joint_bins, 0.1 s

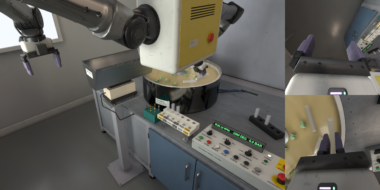R joints 35 89 -96 119 32 -71 -19, 187 -564 323, -10 -54 -84, -98 19 0, 17. L joints 10 117 -19 132 106 -67 32, 313 438 634, 0 0 -100, 0 -100 0, 94. Torso joints 606. Base. Camera -438 622 858, 65 -59 -48, -69 -72 -6

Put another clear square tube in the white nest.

125 128 127 136 129 144 130 27 128 128 128 128 128 128 128 255 128 128 128 128
